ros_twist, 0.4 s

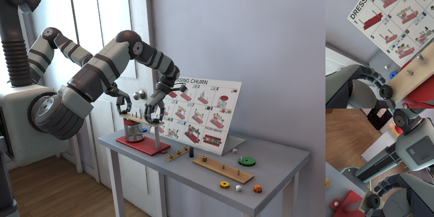R 472 -150 140, 0 1 -100, -98 21 0, 35, tips 12 16 104, 20 63 105, 5 63 106, -8 34 55. L 475 71 140, 0 0 -100, -99 -13 0, 34, tips 12 -16 105, 20 -62 105, 5 -63 105, -8 -34 56. Base. Camera -184 -902 469, 66 70 -27, 72 -69 -7

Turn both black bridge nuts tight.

right_twist: {linear: {x: 0.002, y: -0.001, z: -0.003}, angular: {x: 0.00, y: 0.00, z: 0.78}}
right_gripper: {position: 0.020}
right_thumb: {thumb_x: -0.001, thumb_y: 0.016, thumb_z: 0.002}
right_index: {index_x: 0.000, index_y: -0.019, index_z: 0.000}
right_middle: {middle_x: 0.000, middle_y: -0.023, middle_z: 0.000}
right_ring: {ring_x: 0.000, ring_y: 0.000, ring_z: 0.000}
left_twist: {linear: {x: 0.000, y: -0.001, z: -0.004}, angular: {x: -0.01, y: -0.02, z: 0.78}}
left_gripper: {position: 0.008}
left_thumb: {thumb_x: 0.000, thumb_y: -0.017, thumb_z: 0.000}
left_index: {index_x: 0.000, index_y: 0.017, index_z: 0.000}
left_middle: {middle_x: 0.002, middle_y: 0.017, middle_z: 0.000}
left_ring: {ring_x: 0.000, ring_y: 0.000, ring_z: 0.000}
cmd_vel: {linear: {x: 0.000, y: 0.000}, angular: {z: 0.000}}
